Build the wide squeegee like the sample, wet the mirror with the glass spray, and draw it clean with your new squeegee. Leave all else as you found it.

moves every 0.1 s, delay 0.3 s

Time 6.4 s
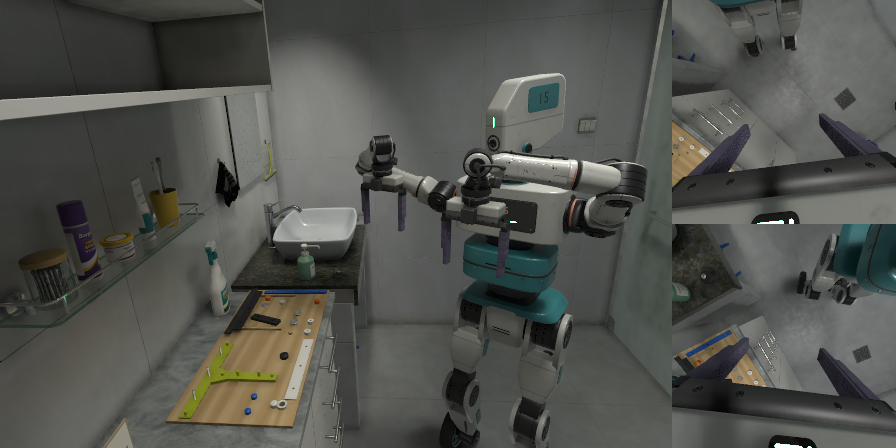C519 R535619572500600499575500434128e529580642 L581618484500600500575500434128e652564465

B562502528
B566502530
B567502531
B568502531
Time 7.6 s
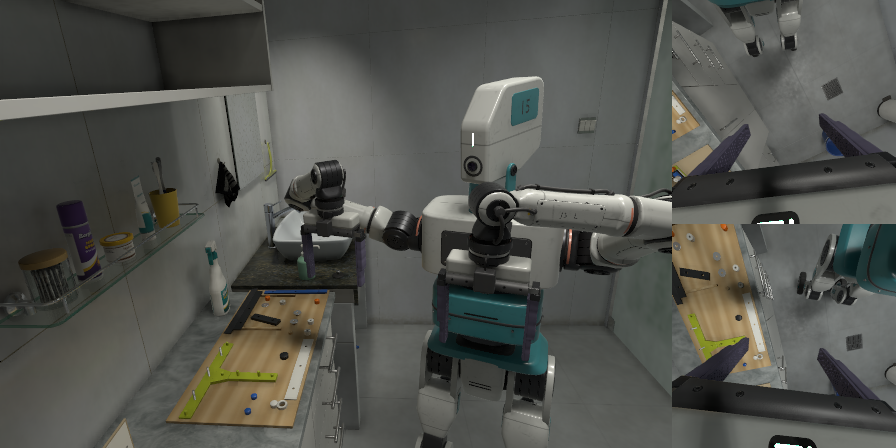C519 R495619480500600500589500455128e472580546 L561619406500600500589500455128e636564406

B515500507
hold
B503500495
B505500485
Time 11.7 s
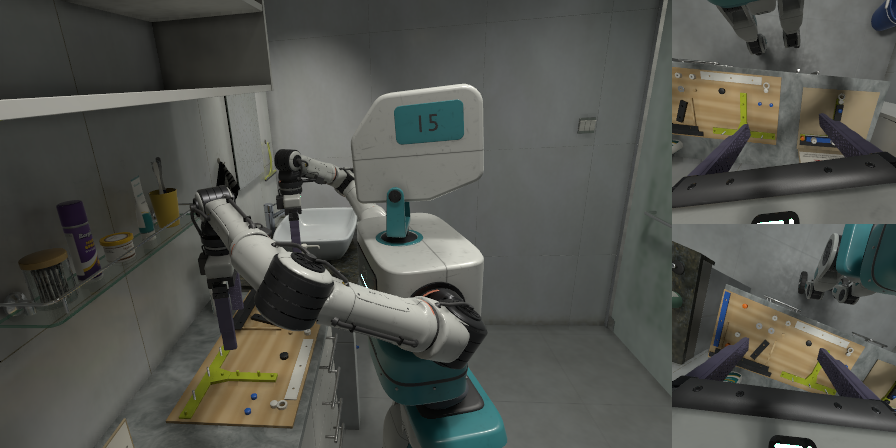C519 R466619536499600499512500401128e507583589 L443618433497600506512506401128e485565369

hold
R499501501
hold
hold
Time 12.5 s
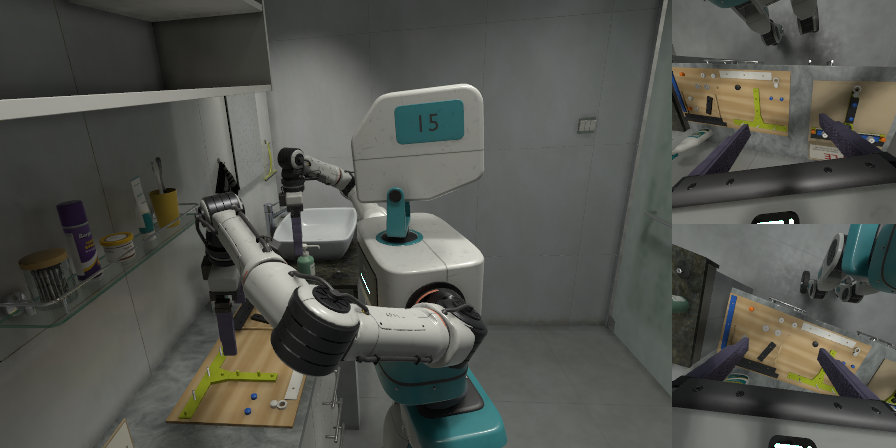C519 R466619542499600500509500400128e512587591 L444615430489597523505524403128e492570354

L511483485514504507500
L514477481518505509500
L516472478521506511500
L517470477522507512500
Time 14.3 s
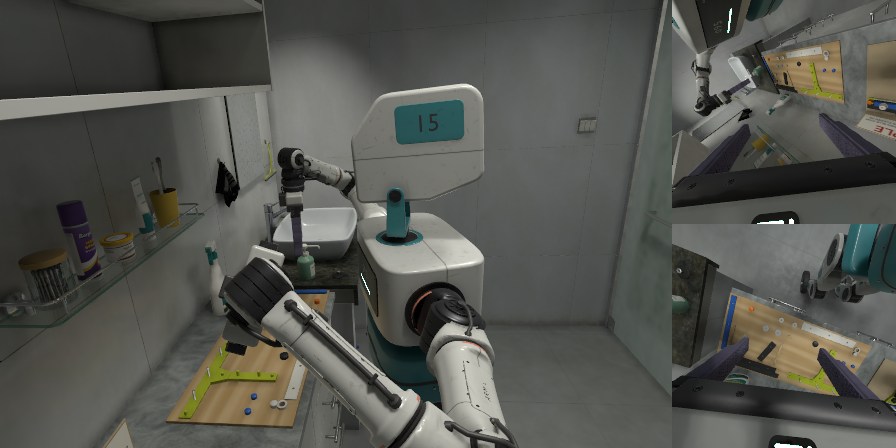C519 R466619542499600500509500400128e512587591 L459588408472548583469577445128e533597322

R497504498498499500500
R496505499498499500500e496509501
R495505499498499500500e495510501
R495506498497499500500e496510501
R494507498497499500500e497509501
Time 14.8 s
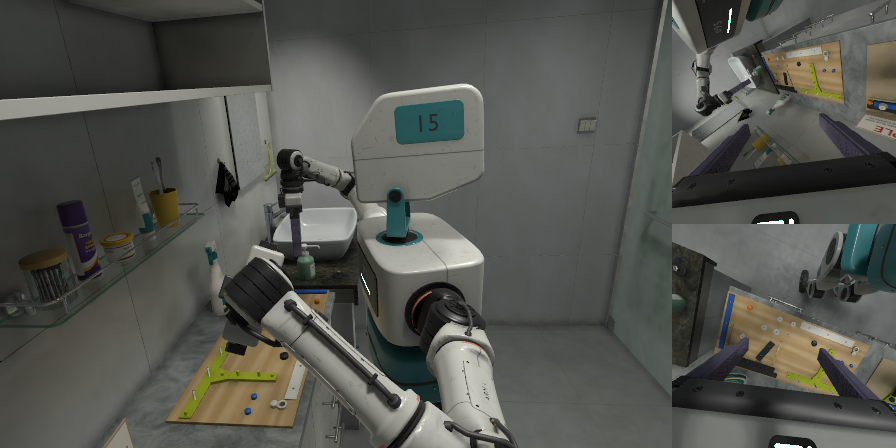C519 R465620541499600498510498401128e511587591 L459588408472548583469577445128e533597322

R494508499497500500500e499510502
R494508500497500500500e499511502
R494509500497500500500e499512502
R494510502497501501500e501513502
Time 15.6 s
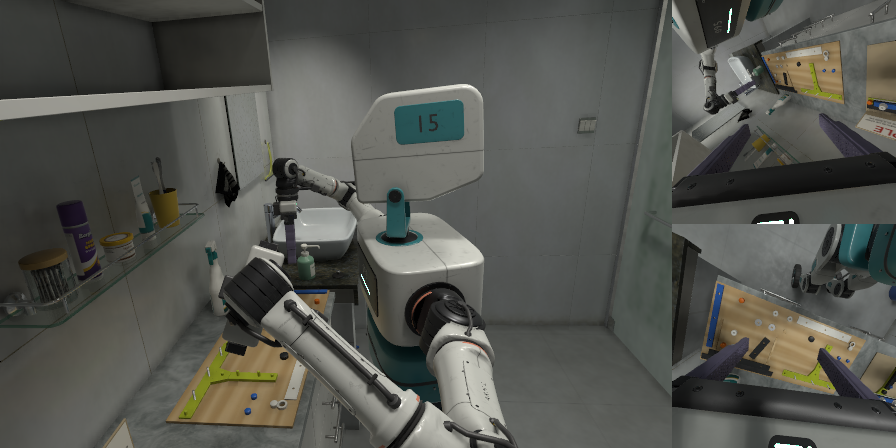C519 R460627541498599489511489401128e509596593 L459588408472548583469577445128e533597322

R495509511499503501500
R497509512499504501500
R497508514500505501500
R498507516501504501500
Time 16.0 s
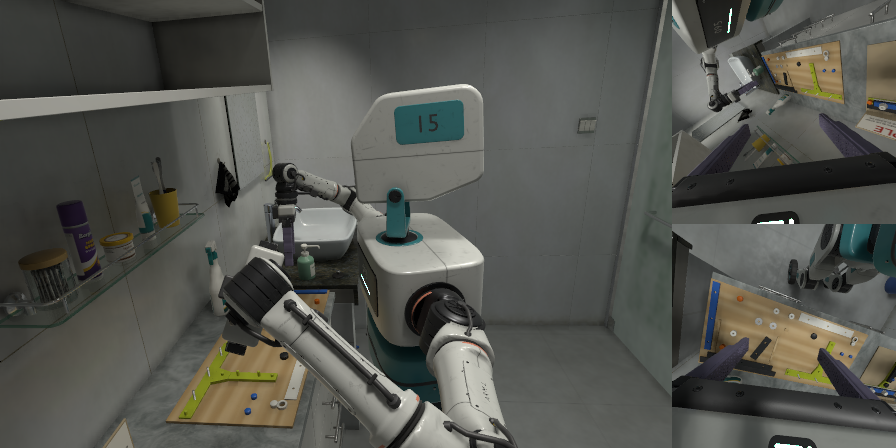C519 R458631544497599485507485401128e512601594 L459588408472548583469577445128e533597322

R498507517501504501500
R499506517502505501500
R500504518503505500500
R500503518504504500500
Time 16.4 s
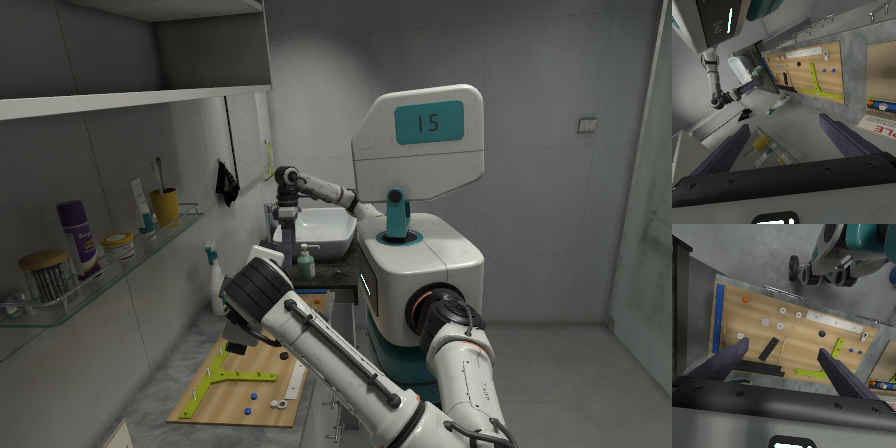C519 R457635551495599485501485401128e516605594 L459588408472548583469577445128e533597322

R500502517504503501500
R500501516504503501500
R500500515504503501500
R500500514504502501500
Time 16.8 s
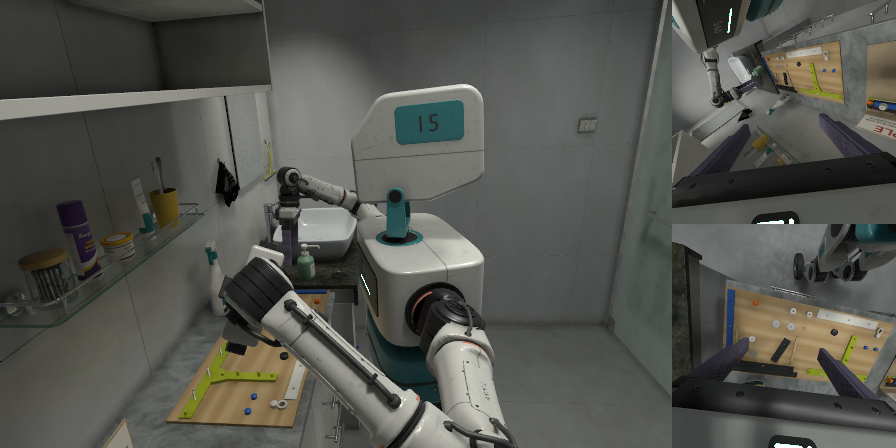C519 R457637559493599490494490401128e519607595 L459588408472548583469577445128e533597322

R500500512504502500500
R500499510503502500500
R499498509503501501500
R500499507503501500500
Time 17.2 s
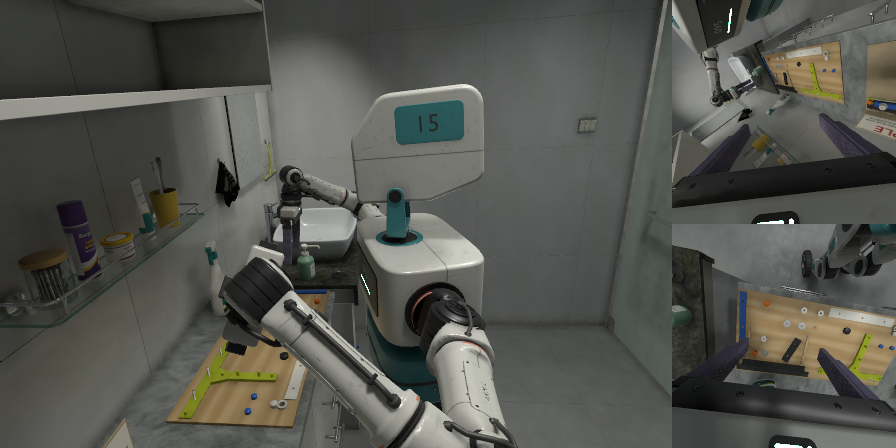C519 R457637565492600496491495401128e521608595 L459588408472548583469577445128e533597322

R500499505
R500499503501500500500
hold
hold
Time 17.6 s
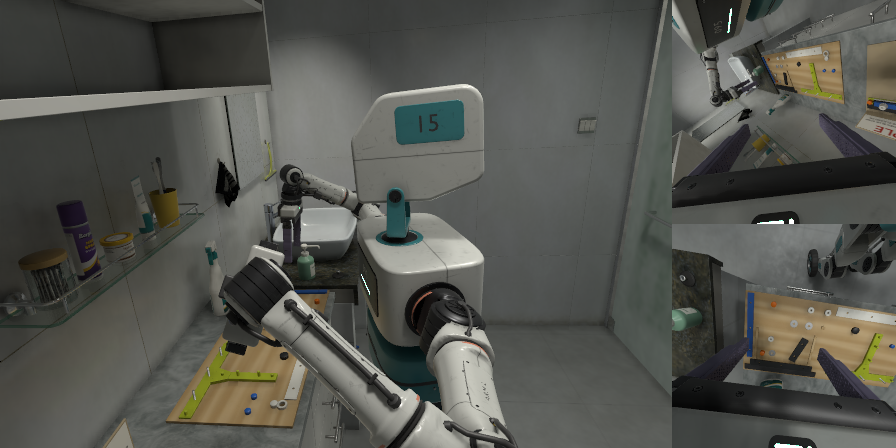C519 R457636568492600500489499401128e521608595 L460588408472548583469577445128e533597322

hold
R500501497500501500500
R501502494500503500460
R502505485499507499460
R502508476499511499460
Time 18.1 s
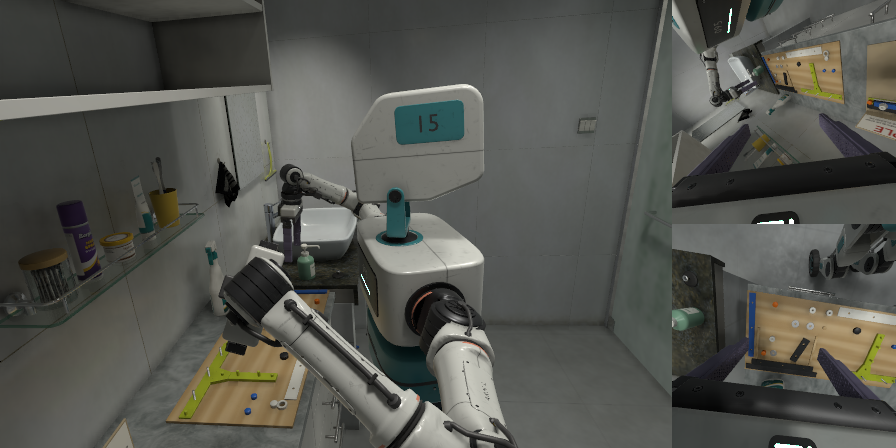C519 R457636569492600501489500401128e522607595 L459588408472548583469577445128e533597322

R503512465499517499460
R504514456499521499460
R504516451499523499466
R504517450498524499500
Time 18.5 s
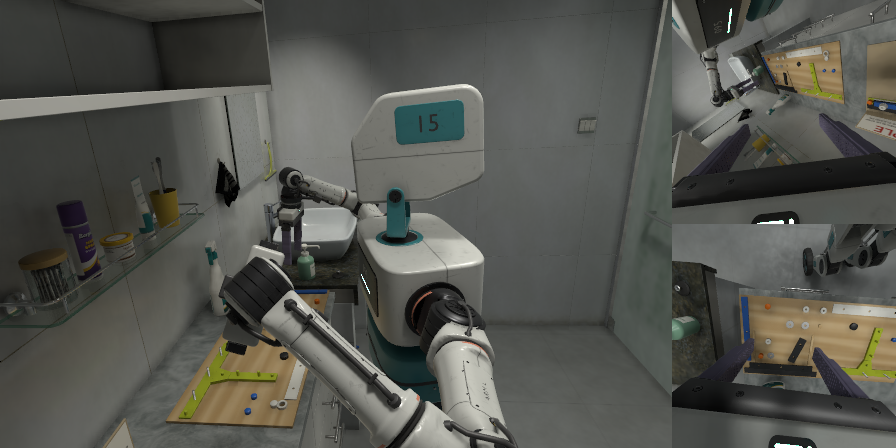C519 R458638563493600501479499402098e520606595 L459588408472548583469577445128e533597322

R504517449498525499500
R505517448498525499500
R505517448498525500500
R504517448498525500500
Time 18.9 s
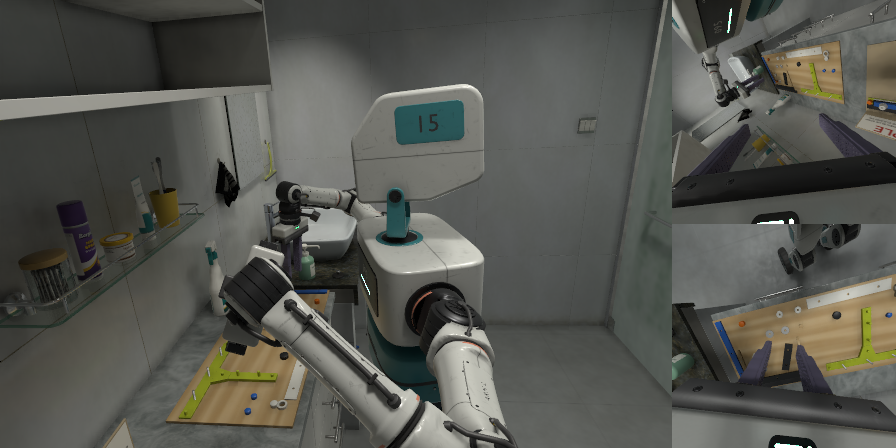C519 R459645543494600502447499415046e511602593 L459588408472548583469577445128e533597322

R504517448498525499500
R504518448498525499500
R503517448498525499500
R503517448497525500500
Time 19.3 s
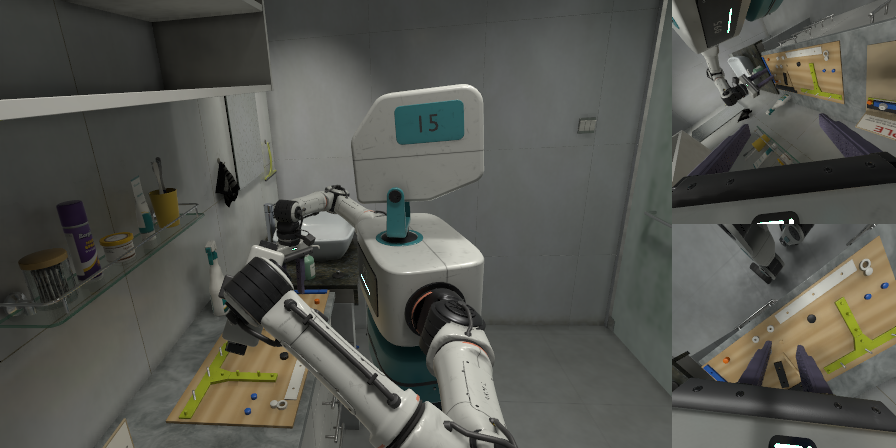C519 R461652520496600503420499440046e493596586 L459588408472548583469577445128e533597322

R503517449497525500500
R504518451498524499500
R503519456498521499500
R502521464498517500500e480505465
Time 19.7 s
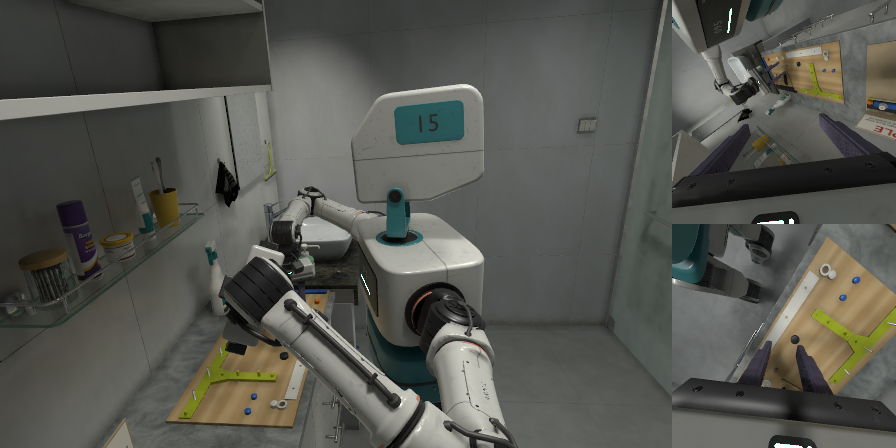C519 R462659501499600503405500469046e473593571 L459588408472548583469577445128e533597322

R501523476499512500500e487506477
R500524486499507500500
R499522494
R500517498
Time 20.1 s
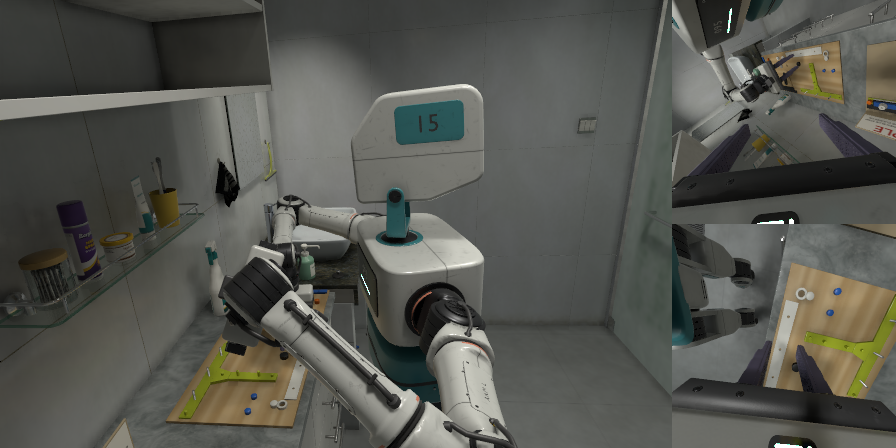C519 R464669479501600501400501505046e460595553 L459588408472548583469577445128e533597322

R500510500499500501500
R500505500
hold
hold
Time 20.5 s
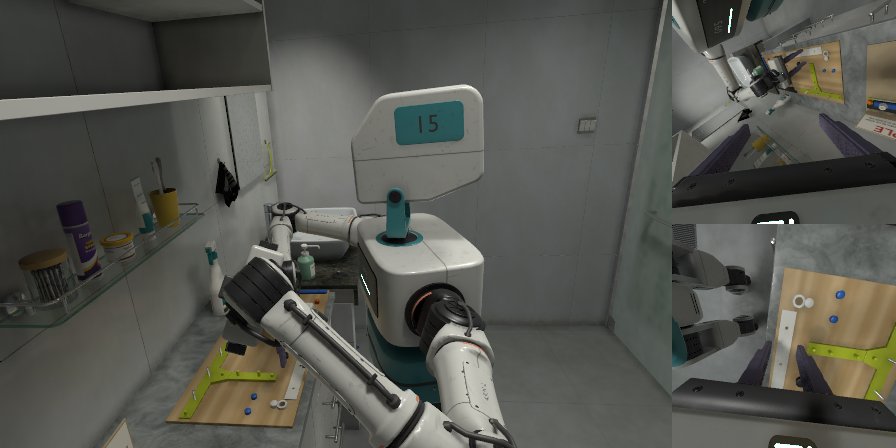C519 R464678475501600500401501511046e458599549 L459588408472548583469577445128e533597322

hold
R499504500
R499509500
R500516500
R499520500
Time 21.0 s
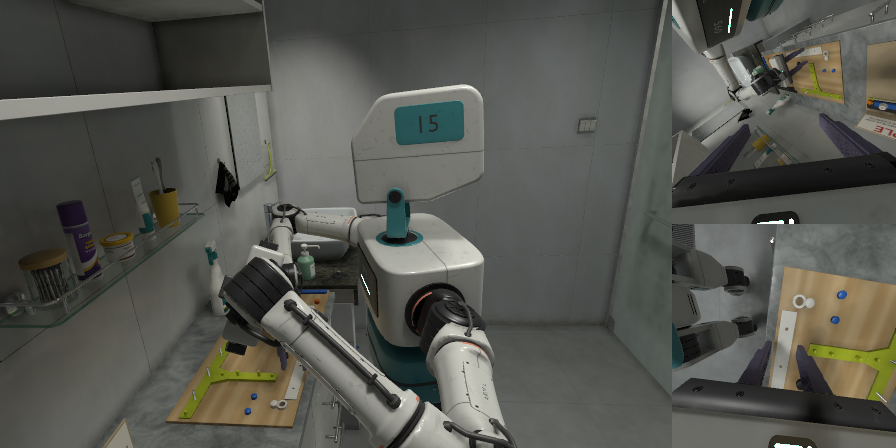C519 R464679475500600500401500511046e458600549 L459588408472548583469577445128e533597322

R499518500
R500514500
R500509500
R500505500
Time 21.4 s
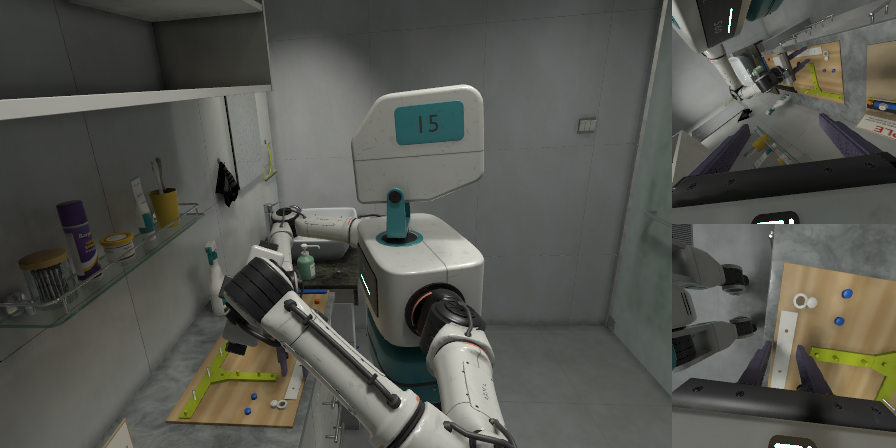C519 R463686475500600500401500511046e457603549 L459588408472548583469577445128e533597322

hold
hold
R500500500500500500479
hold
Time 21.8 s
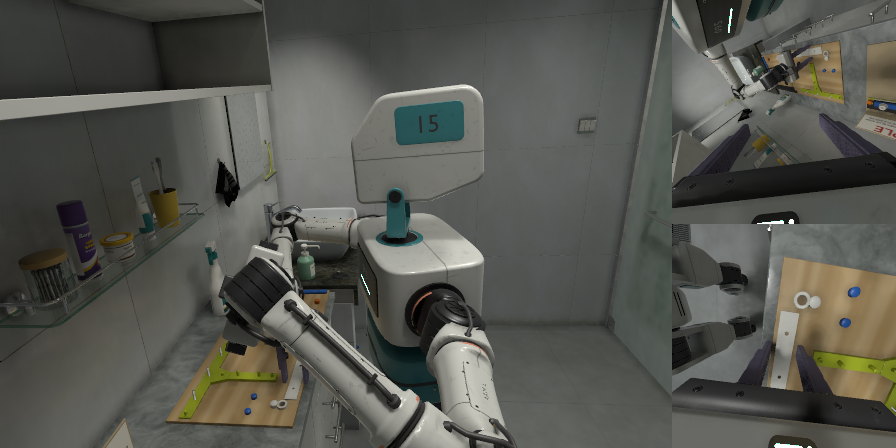C519 R463690475500600500401500511046e457606549 L459588408472548583469577445128e533597322

hold
hold
hold
hold
hold
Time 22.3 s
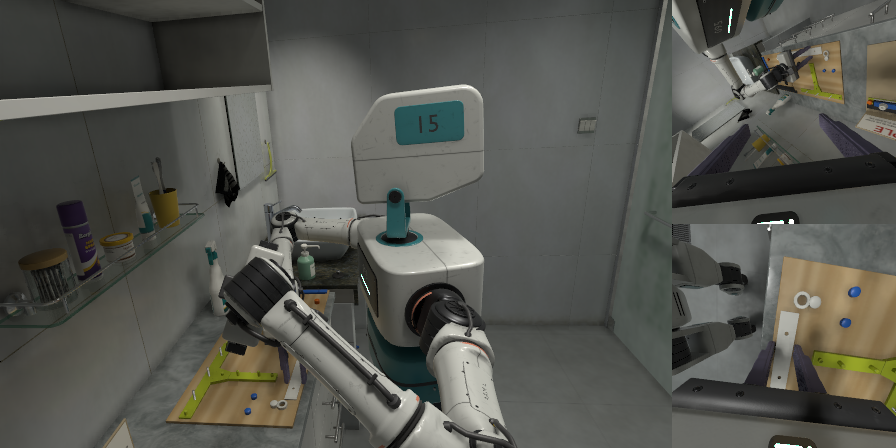C519 R463690475500600500401500511035e457606549 L459588408472548583469577445128e533597322

R500498500500500500492
R500495500
R500488500
R500480500
R499472500
R498466500e502480501
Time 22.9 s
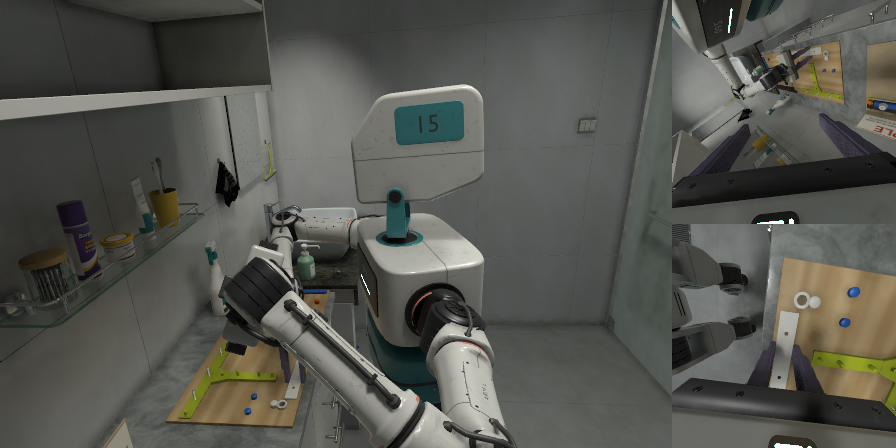C519 R463689475500600500401500511031e457605549 L459588408472548583469577445128e533597322

R493466499e502480500
R485471498e502484500
R474480498e501490499
R463488496
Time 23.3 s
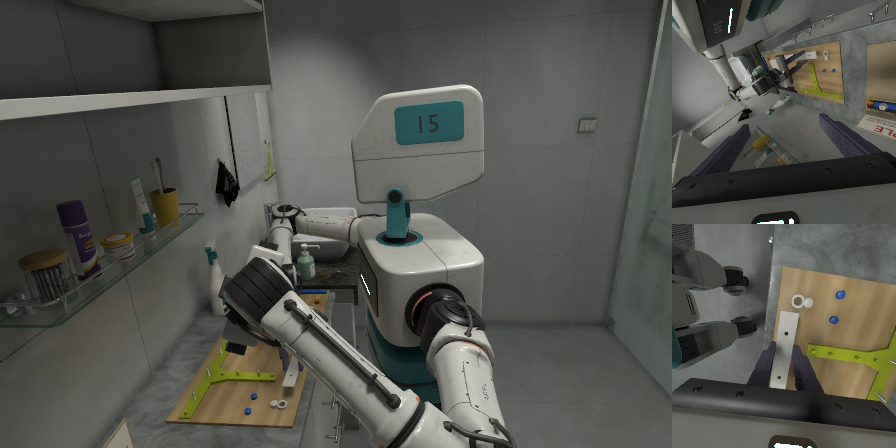C519 R463678475500600500401500511031e458599550 L459588408472548583469577445128e533597322

R454495495
R448499494
R446500494
R446500494500501501500
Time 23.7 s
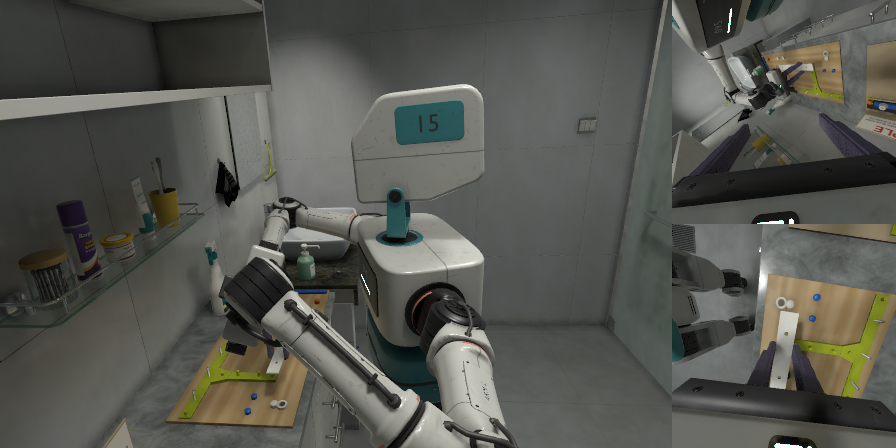C519 R454669475500600500401501511031e458594549 L459588408472548583469577445128e533597322

R446500494
R447501494
R450503494
R454505495
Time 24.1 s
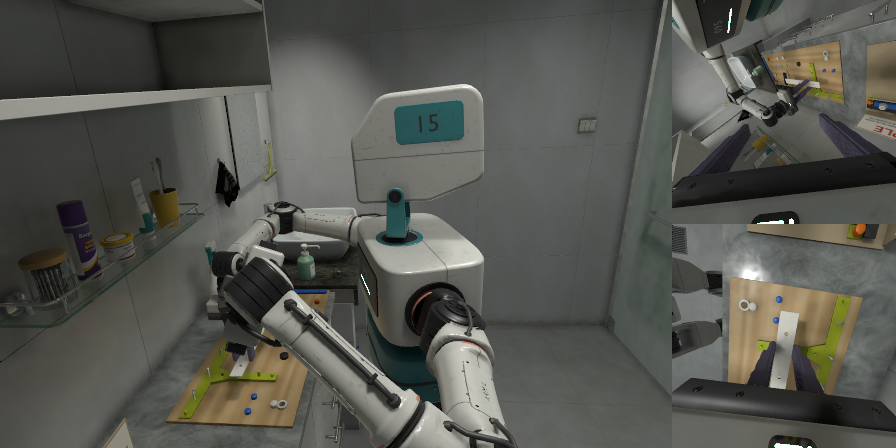C519 R429668472501600500401501512031e455596542 L459588408472548583469577445128e533597322

R464510496
R475515498
R485518499
R493518499
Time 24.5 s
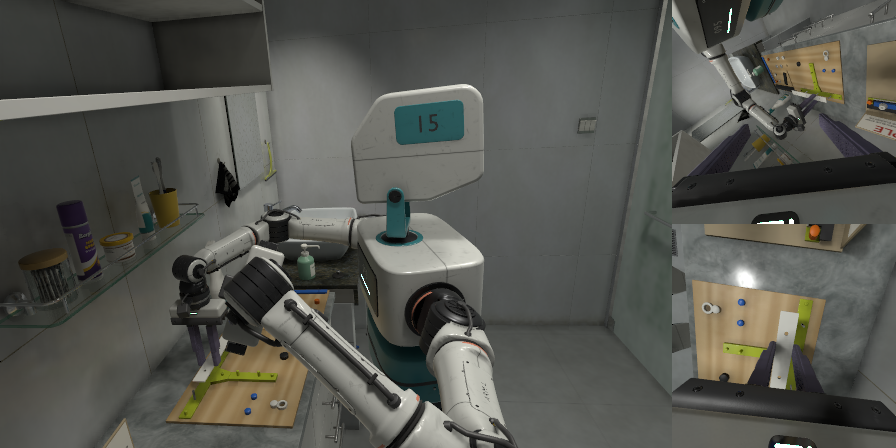C519 R408669470501600499401501512031e452599530 L459588408472548583469577445128e533597322

R498515499
R500510500
R500506500
R500503500
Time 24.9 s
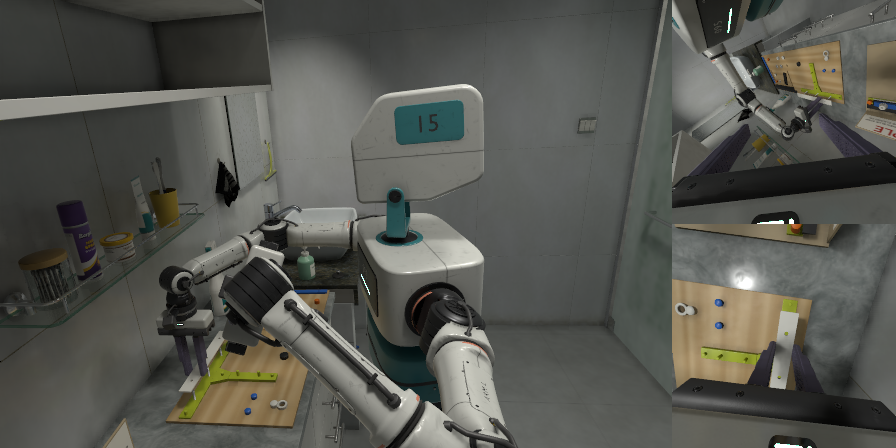C519 R400675470500600500401501512031e451603525 L459588408472548583469577445128e533597322

hold
hold
hold
R500500500
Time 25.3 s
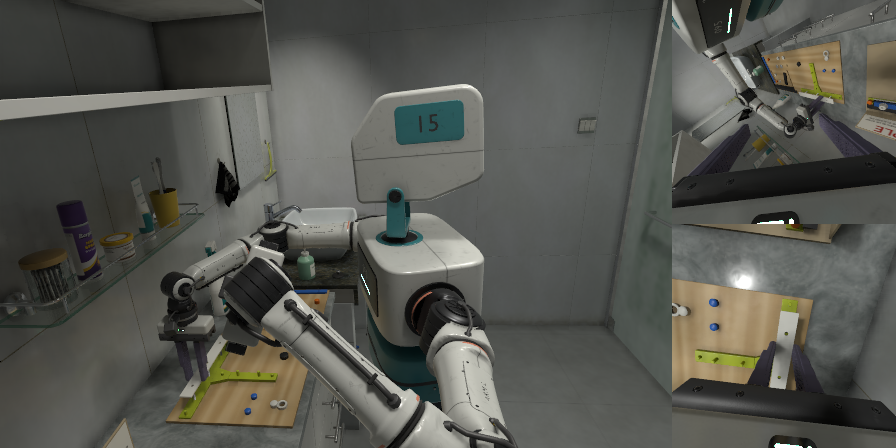C519 R400679470500600499401500512031e451604525 L459588408472548583469577445128e533597322

R500502499501499500500
R500504499
R500505500
R500505500
R500505500
R500506500
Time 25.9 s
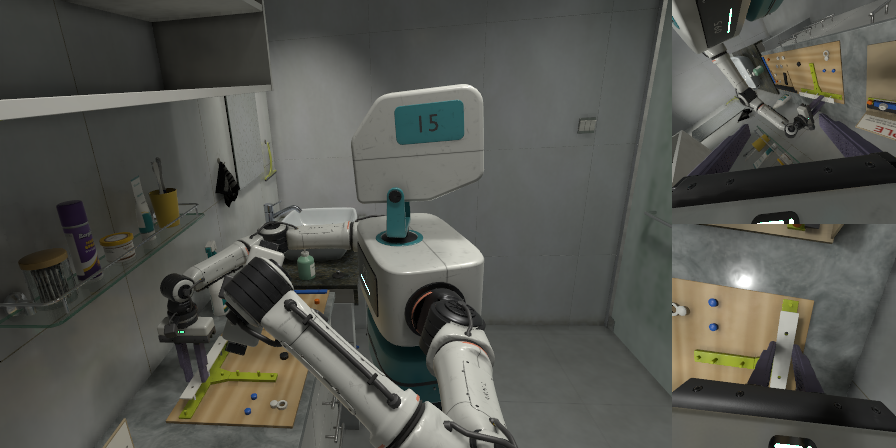C519 R400680469500600500401500511031e451605524 L459588408472548583469577445128e533597322

R500506500
R500505500
R499505500
R499505500
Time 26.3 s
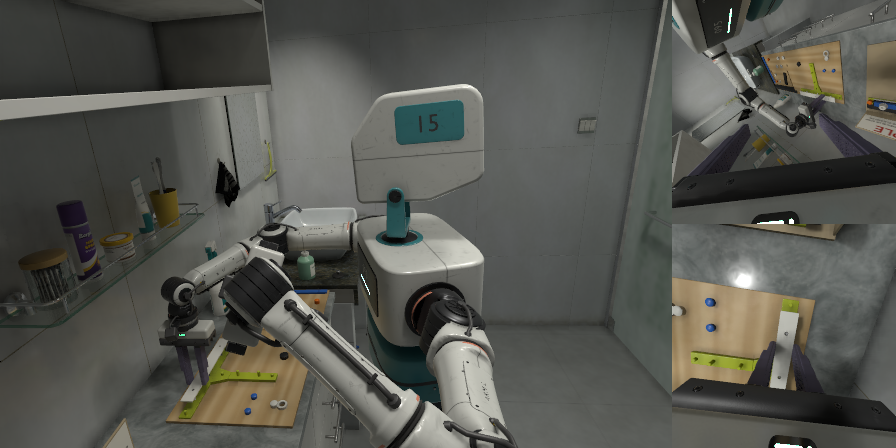C519 R400682469500600500401500511031e451606524 L459588408472548583469577445128e533597322

R500505500
R500505500
R500505500
R500506500
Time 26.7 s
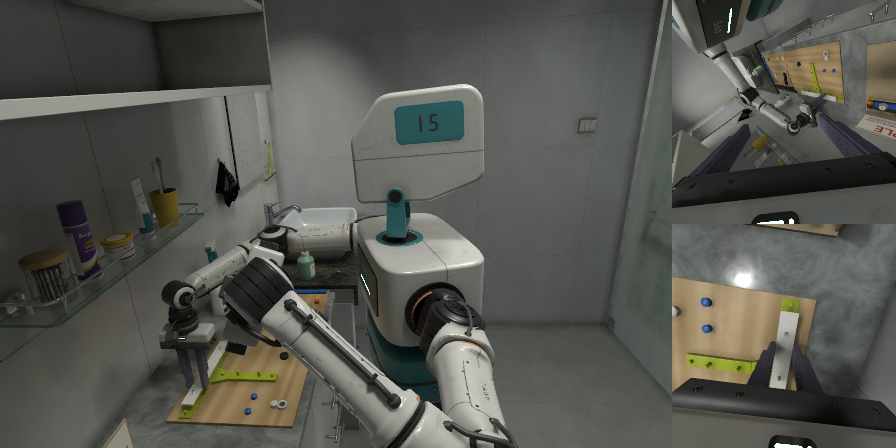C519 R400685469500600500401500511031e451607523 L459588408472548583469577445128e533597322

R500506500
R500505500
R500504500
R500503500
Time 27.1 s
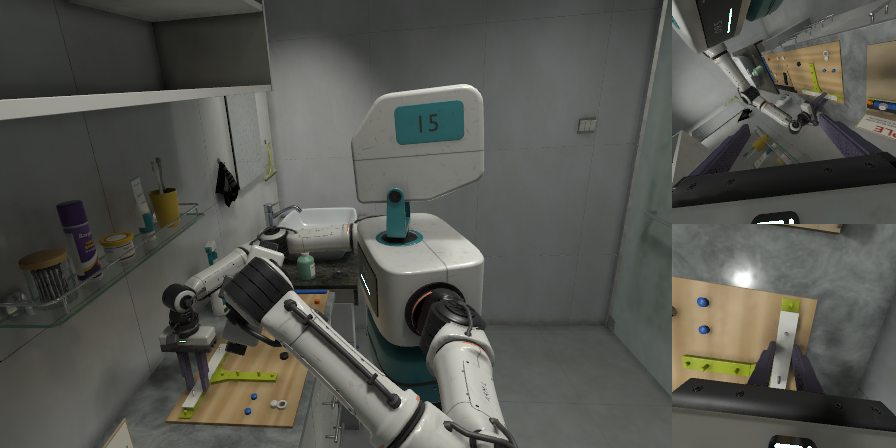C519 R400687469500600500401500511031e451609523 L459588408472548583469577445128e533597322

hold
hold
R500501501500500500510
hold
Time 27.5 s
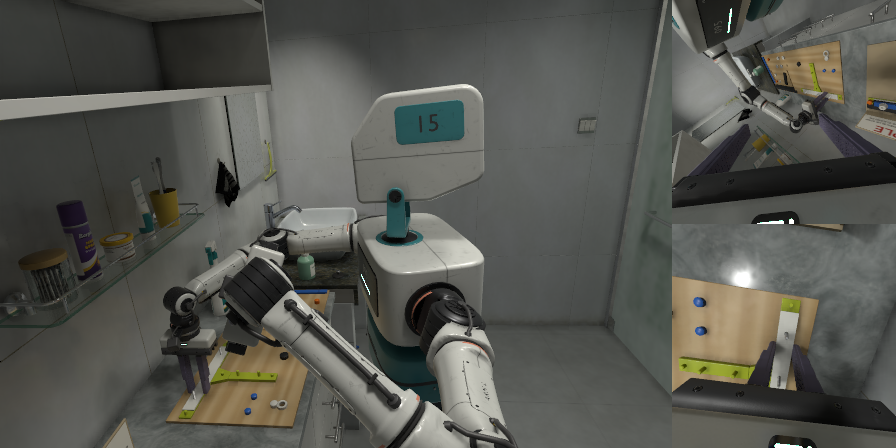C519 R400689469500600500401500511031e451609523 L460588408472548583469577445128e533597322

hold
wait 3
R500499499
R500497499
R500492500
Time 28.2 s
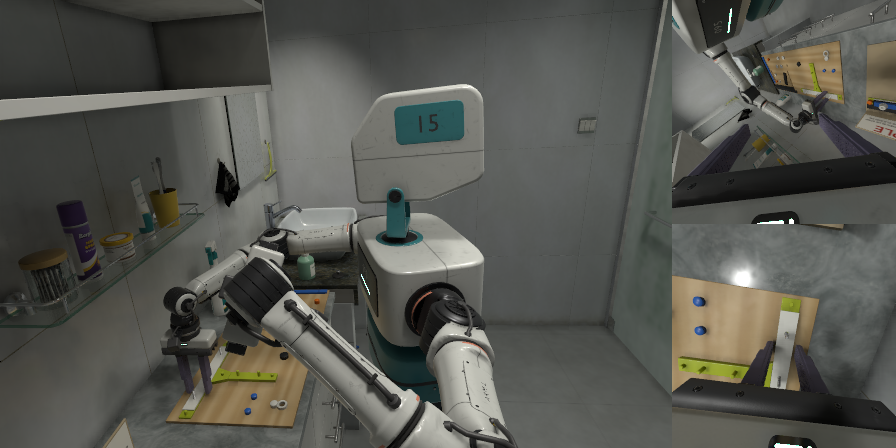C519 R400689469500600500401500511041e451610523 L459588408472548583469577445128e533597322

R500485500
R500476500
R500469501
R500467505500500499525
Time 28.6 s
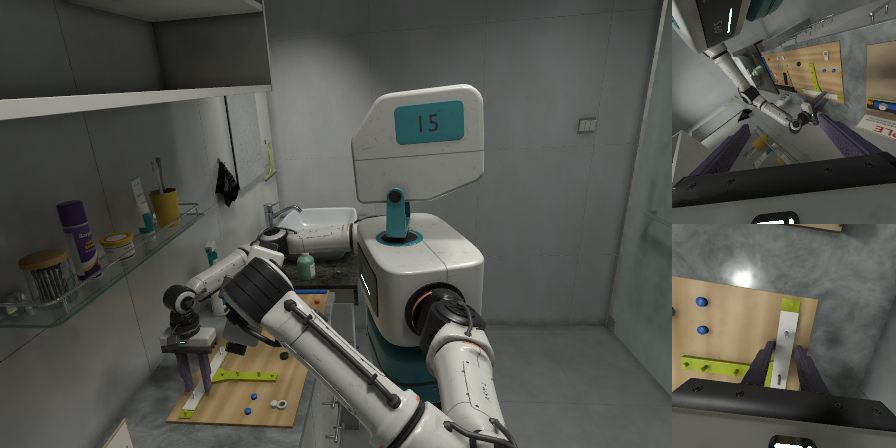C519 R400688469500600500401500511041e451609523 L459588408472548583469577445128e533597322

R501470512e501482509
R502476522
R502485533
R503493542
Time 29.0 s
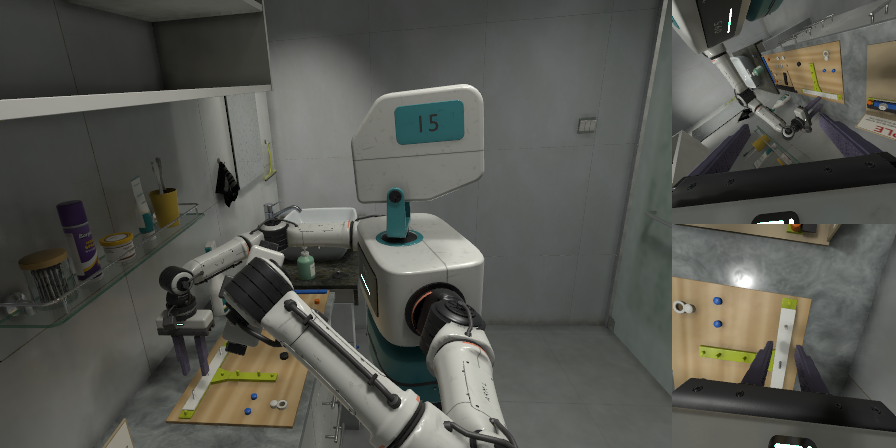C519 R400674471500600500401500511041e451603525 L459588408472548583469577445128e533597322

R504497549
R504499552
R504500553
R504500553
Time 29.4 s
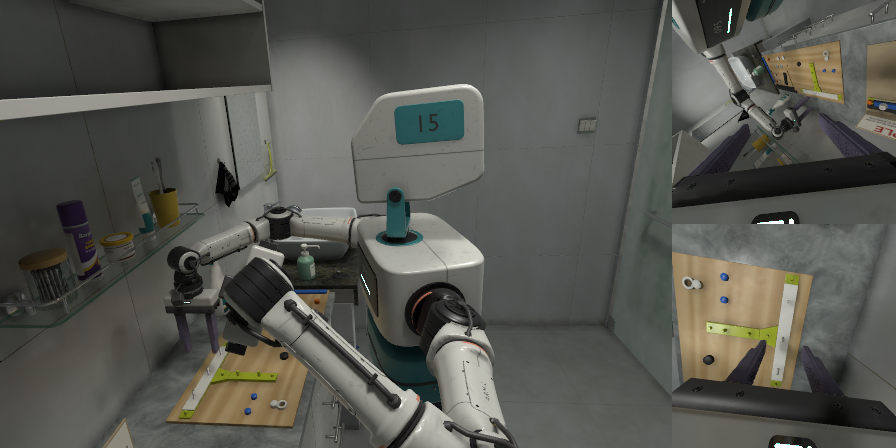C519 R401668486500600500401500511066e454598537 L459588408472548583469577445128e533597322

R504500553
R504500552
R504500552
R504500552e521499527
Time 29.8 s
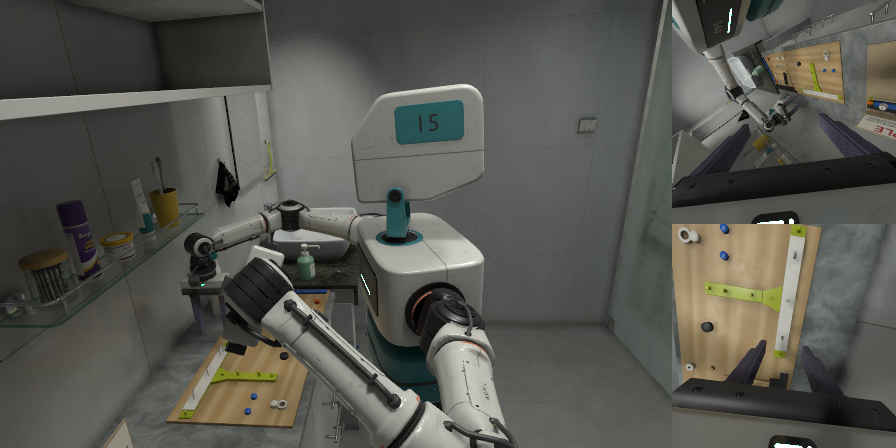C519 R403668509500600500401500511066e461598555 L459588408472548583469577445128e533597322

R504501552e520500524
R504503549e518500520
R503505543e517502517
R502510533
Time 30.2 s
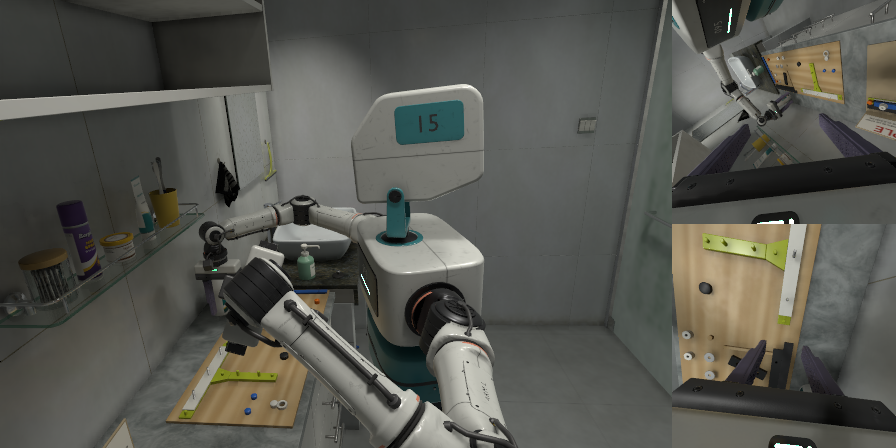C519 R405668529500600500401500511066e470599568 L459588408472548583469577445128e533597322

R502515522
R501518513
R500516505
R500512501
